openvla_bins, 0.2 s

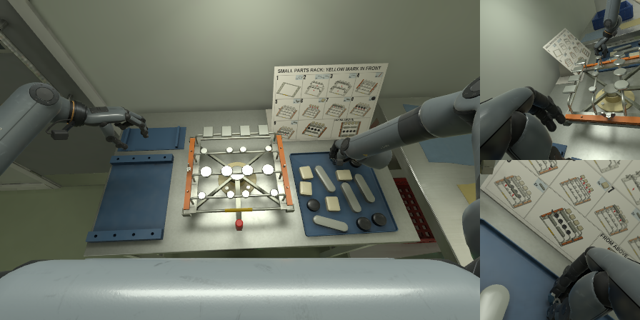R 381 -6 854, 0 50 87, -5 -86 50, 8, tips 16 31 125, 24 56 125, 6 55 125, -13 40 66. L -322 -64 640, 23 59 78, -76 61 -23, 50, tips 16 -13 124, 27 -80 125, 6 -80 125, -13 -40 67. Base. Head 0 60. Camera 753, 0 -50 -86

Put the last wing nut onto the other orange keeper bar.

128 128 128 128 128 128 0 128 132 126 128 126 127 128 127 127 128 128 126 128 128 128 128 128 128 133 128 128 128 128 128 128 128 128 128 128 128 128 128 128 128 128 128
